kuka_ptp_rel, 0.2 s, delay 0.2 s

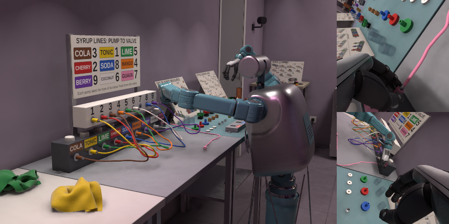R joints 138 80 -72 94 128 -96 -20, 425 -372 288, 8 17 -98, 58 79 19, 25, tips 15 27 124, 24 67 126, 7 67 125. L joints 117 22 -95 68 112 -63 -54, 656 73 62, 27 13 -95, 1 99 14, 9, tips 16 -36 124, 24 -60 125, 7 -59 125. Torso joints 152. Base. Camera -334 2016 520, 44 -88 -18, -89 -45 0

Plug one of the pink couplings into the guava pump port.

R: GRIP(24.6)
L: PTP_REL {A1 0.01, A2 -0.29, A3 0.10, A4 -0.69, A5 0.15, A6 -0.25, A7 -0.37}
L: GRIP(0.0)
